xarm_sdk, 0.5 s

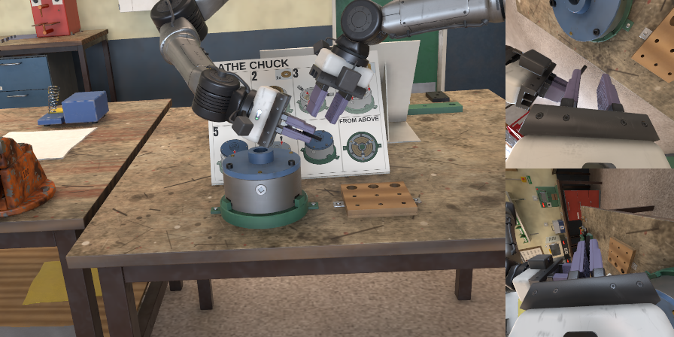R 519 24 208, -24 89 -39, 32 -30 -90, 5. L 438 20 225, 24 -40 -89, -60 66 -46, 30. Base. Camera 1381 438 499, -80 -49 -34, -50 86 -7
right.set_servo_cartesian([519.0, 23.8, 208.2, -113.4, -12.4, 20.5])
right.set_gripper_position(49)
left.set_servo_cartesian([438.3, 19.5, 225.0, -152.7, -4.7, -140.0])
left.set_gripper_position(267)
base.move(0.0, 0.0, 0.0)

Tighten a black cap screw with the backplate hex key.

right.set_servo_cartesian([472.3, -19.4, 193.5, -150.3, -13.0, 45.7])
right.set_gripper_position(0)
left.set_servo_cartesian([410.7, 24.7, 222.0, -155.1, -30.8, -112.1])
base.move(0.0, 0.1, 0.0)
